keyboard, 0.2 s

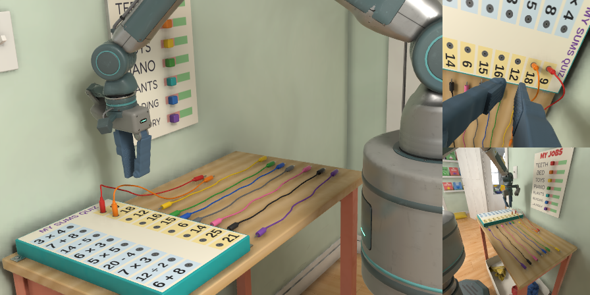R -213 398 1189, 4 100 9, -77 -3 64, 18. Base. Camera 535, -2 29 96, 100 5 0

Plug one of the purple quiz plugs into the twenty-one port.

> d32 r1 s6 k5 q1 j5 z9
